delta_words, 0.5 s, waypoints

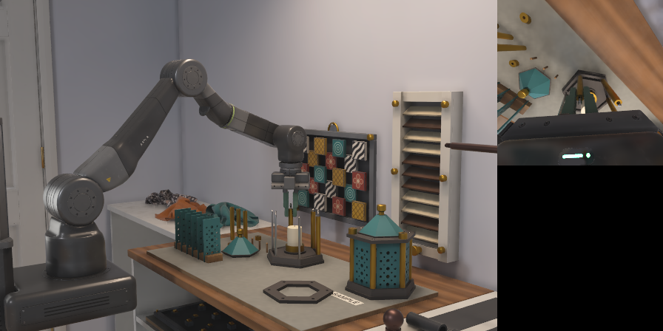R 121 367 1802, 0 100 0, 99 0 -16, 13. Base. Camera 1325, 0 12 99, 100 1 0

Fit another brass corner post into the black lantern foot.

R down 4 tipaway 0 open 17 B500500500
